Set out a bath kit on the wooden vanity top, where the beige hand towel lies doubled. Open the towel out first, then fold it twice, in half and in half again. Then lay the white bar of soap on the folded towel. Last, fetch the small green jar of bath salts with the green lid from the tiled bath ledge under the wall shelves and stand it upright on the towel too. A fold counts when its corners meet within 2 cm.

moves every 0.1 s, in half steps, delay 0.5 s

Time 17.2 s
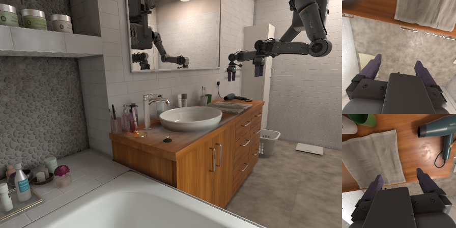C512 R646529728500600500562500578094e728463690 L662514617500600500562500578094e716473546

hold
B504502500
B515507500
B530514501
B542519501
B548522501
B548522501
B543520501
B533515501
B520509500
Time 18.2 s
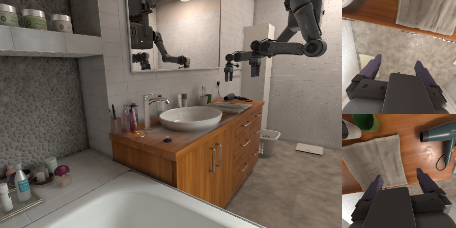C512 R631529732500600500562500578094e715464693 L647514621500600500562500578094e703473548

hold
hold
hold
hold
hold
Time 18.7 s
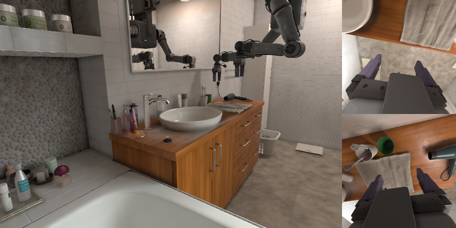C512 R610529736500600500562500578094e693463698 L627514626500600500562500578094e682473554

hold
E501500
E514496
E541488
E569479
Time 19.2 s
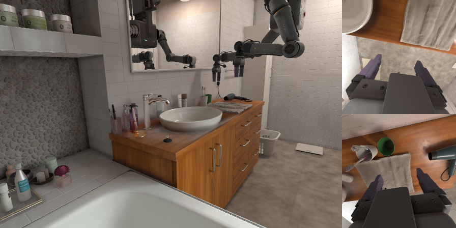C512 R612529736500600500562500578094e693463698 L628514625500600500562500578094e682473554

E582475
E573478
hold
hold
hold
hold
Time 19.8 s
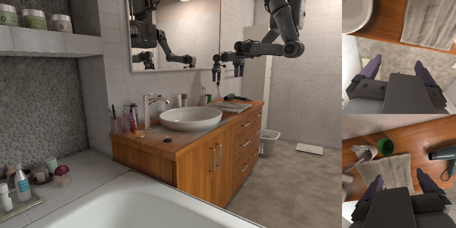C512 R612529736500600500562500578094e693463698 L628514625500600500562500578094e682473554

hold
hold
hold
R501502502500492500497 L490504510500500500497
R504504503500482500487 L477510521500500500487
